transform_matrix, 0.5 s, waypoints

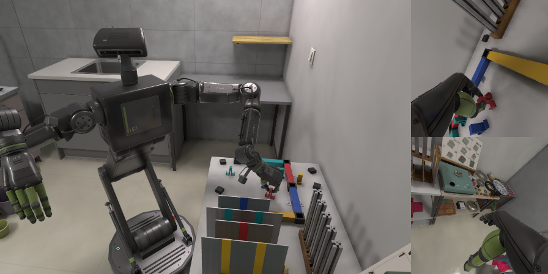R 357 -414 307, 0 0 -100, 100 0 0, 96, tips 15 -12 123, 21 106 124, 4 106 125, -13 107 122, -28 104 102. L 516 351 43, -14 32 -94, -89 -46 -3, 0, tips 15 -36 124, 16 -58 125, 6 -45 63, -10 -42 56, -22 -42 51. Base. Camera 1023 -381 793, -69 52 -50, 61 80 0
right matrix: 0.000 1.000 -0.002 0.357 1.000 0.000 0.001 -0.414 0.001 -0.002 -1.000 0.307; gripper: 0.096; thumb: 0.015 -0.012 0.123; index: 0.021 0.106 0.124; middle: 0.004 0.106 0.125; ring: -0.013 0.107 0.122; little: -0.028 0.104 0.102
left matrix: 0.440 -0.888 -0.138 0.516 -0.829 -0.460 0.317 0.351 -0.345 -0.025 -0.938 0.043; gripper: 0.000; thumb: 0.015 -0.036 0.124; index: 0.016 -0.058 0.125; middle: 0.006 -0.045 0.063; ring: -0.010 -0.042 0.056; little: -0.022 -0.042 0.051
base: 0.000 0.000 0.000

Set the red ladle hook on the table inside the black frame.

right matrix: 0.000 1.000 -0.001 0.357 1.000 0.000 0.001 -0.415 0.001 -0.001 -1.000 0.307
left matrix: 0.439 -0.888 -0.139 0.516 -0.830 -0.460 0.317 0.351 -0.345 -0.024 -0.938 0.042; gripper: 0.030; thumb: 0.015 -0.014 0.124; index: 0.015 -0.079 0.125; middle: 0.006 -0.043 0.067; ring: -0.010 -0.040 0.060; little: -0.021 -0.040 0.055
